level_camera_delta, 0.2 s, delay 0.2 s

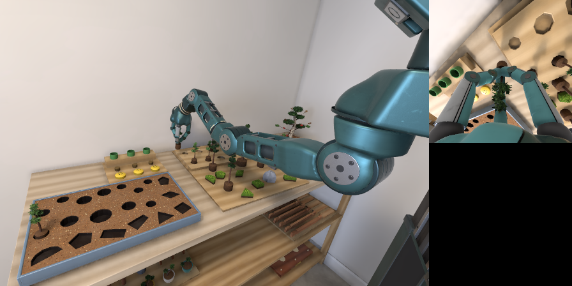R -133 365 906, -11 98 15, 82 17 -54, 0, tips 0 -5 151, 7 4 152, -9 5 152. Base. Camera 477, 4 37 93, 99 -10 0

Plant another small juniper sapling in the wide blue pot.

R451496412495477494500t500504498i489495493m511493493
